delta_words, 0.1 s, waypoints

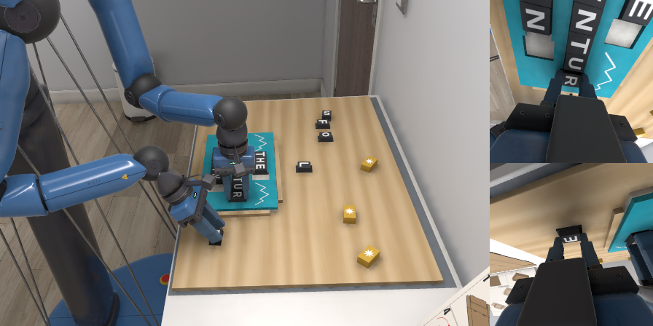R -110 771 776, 53 85 -6, 11 0 99, 33. L -63 765 898, 0 100 -3, 100 0 -1, 33. Base. Camera 1590, -3 60 80, 100 6 0

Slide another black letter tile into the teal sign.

R right 0 close 9 L right 1 down 4 away 14 tipnear 1 close 9 B500500500
